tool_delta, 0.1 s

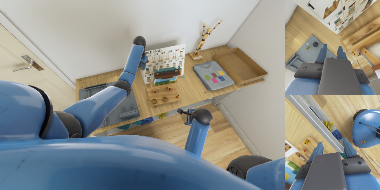R 309 704 205, 8 97 24, -22 25 -94, 66. L -7 627 605, 5 100 5, 81 -1 -59, 36. Base. Camera 1593, 0 88 48, 100 0 0

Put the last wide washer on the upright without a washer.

R500500500 L475460524500498499500 B500500500
